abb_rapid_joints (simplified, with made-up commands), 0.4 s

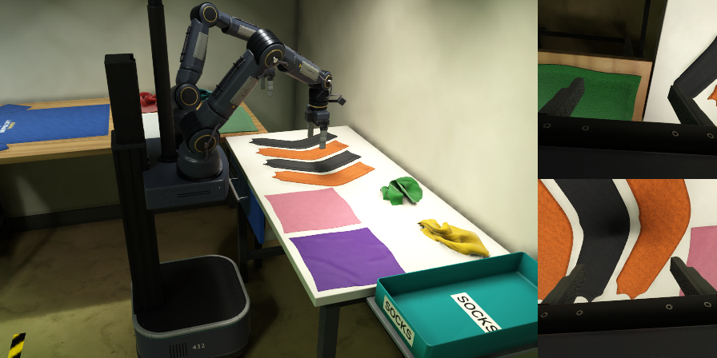R joints -8 37 10 90 -29 63 32, 499 -121 935, 0 0 -100, 0 -100 0, 110. L joints 14 21 -7 85 -17 68 -15, 460 411 982, 0 0 -100, 0 -100 0, 110. Torso joints 486. Base. Camera -124 -1621 1568, 25 86 -44, 96 -28 1
T_ROB_R: MoveAbsJ [-8.1,36.8,10.1,89.8,-28.6,63.0,31.6], v10, fine, tool0;
T_ROB_R: g_MoveTo 110.0;
T_ROB_L: MoveAbsJ [13.9,21.1,-7.0,84.7,-17.5,68.1,-14.7], v10, fine, tool0;
T_ROB_L: g_MoveTo 110.0;
Set_torso [485.7];
Set_base [0.0,0.0,0.0];

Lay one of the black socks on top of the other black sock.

T_ROB_R: MoveAbsJ [-8.3,37.7,10.1,89.3,-29.3,61.5,31.3], v30, fine, tool0;
T_ROB_R: g_MoveTo 107.0;
T_ROB_L: MoveAbsJ [12.2,20.3,-6.5,88.2,-18.3,66.4,-13.1], v60, fine, tool0;
T_ROB_L: g_MoveTo 102.0;
Set_base [0.0,0.1,0.0];
